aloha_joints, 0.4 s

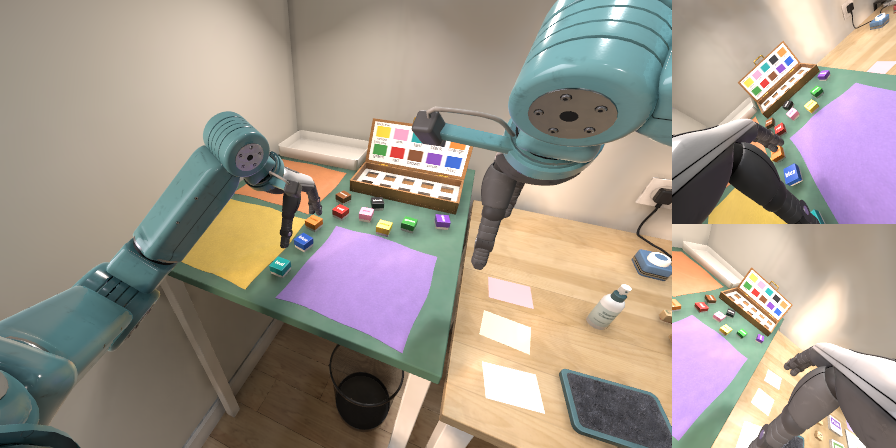R joints 127 8 -95 94 80 -85 87, 507 38 236, 0 0 -100, 100 0 0, 96, tips 15 -12 123, 21 106 124, 4 106 125. L joints 43 44 -7 113 43 -100 27, 528 348 105, -2 -6 -100, -99 -10 2, 96, tips 15 12 123, 21 -106 124, 4 -106 125. Torso joints 256. Base. Head 32 37. Camera 163 45 464, 68 42 -61, 52 -85 0
[0.747, 0.759, -0.121, 1.980, 0.744, -1.743, 0.479, 1.00, 0.015, 0.012, 0.123, 0.021, -0.106, 0.124, 0.004, -0.106, 0.125, 2.212, 0.134, -1.650, 1.641, 1.390, -1.483, 1.523, 1.00, 0.015, -0.012, 0.123, 0.021, 0.106, 0.124, 0.004, 0.106, 0.125, 0.256, 0.000, 0.000, 0.000, 0.551, 0.651]

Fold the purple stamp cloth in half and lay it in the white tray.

[0.786, 0.646, -0.260, 1.924, 0.573, -1.697, 0.471, 1.00, 0.015, 0.012, 0.123, 0.021, -0.106, 0.124, 0.004, -0.106, 0.125, 2.211, 0.134, -1.650, 1.642, 1.389, -1.482, 1.523, 1.00, 0.015, -0.012, 0.123, 0.021, 0.106, 0.124, 0.004, 0.106, 0.125, 0.257, 0.000, 0.000, 0.000, 0.551, 0.651]
